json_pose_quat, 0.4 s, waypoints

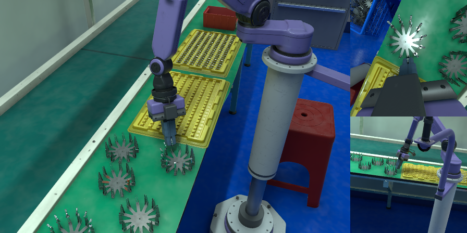R 430 -100 38, 15 29 -95, 91 -41 2, 4. Camera 904 396 673, -55 -55 -62, -71 71 0
{"arm": {"position": [0.430, -0.100, 0.038], "rotation": [0.083, -0.827, -0.536, -0.143], "gripper": 0.004}}

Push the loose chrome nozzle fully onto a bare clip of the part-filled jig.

{"arm": {"position": [0.429, -0.099, 0.026], "rotation": [0.078, -0.828, -0.538, -0.135], "gripper": 0.000}}
